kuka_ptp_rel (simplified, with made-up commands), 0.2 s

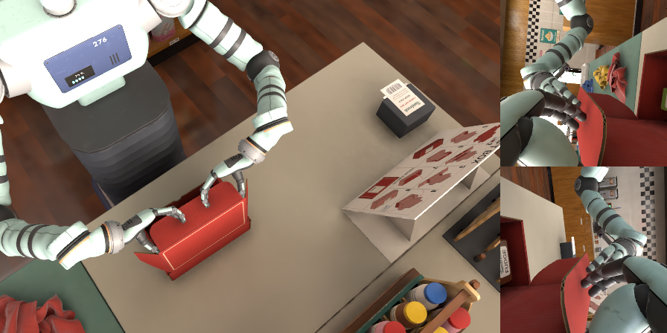R joints 43 35 -18 102 109 -79 -53, 516 -67 226, 50 42 -76, -33 90 28, 70, tips 11 -1 104, 18 82 105, 3 81 105. L joints 44 36 -18 101 113 -80 -56, 518 78 226, 48 -43 -76, 36 89 -28, 71, tips 11 2 105, 18 -81 105, 4 -81 105. Torso joints 255. Base. Camera 838 -93 1123, -35 27 -90, 59 81 1

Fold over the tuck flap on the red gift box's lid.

R: PTP_REL {A1 3.63, A2 1.92, A3 -3.42, A4 0.80, A5 -5.16, A6 -2.03, A7 4.86}
R: GRIP(68.9)
R: SET_index({index_x -0.2, index_y -1.2, index_z 0.5})
L: PTP_REL {A1 3.34, A2 1.83, A3 -3.32, A4 1.24, A5 -5.84, A6 -1.36, A7 4.68}
L: GRIP(68.1)
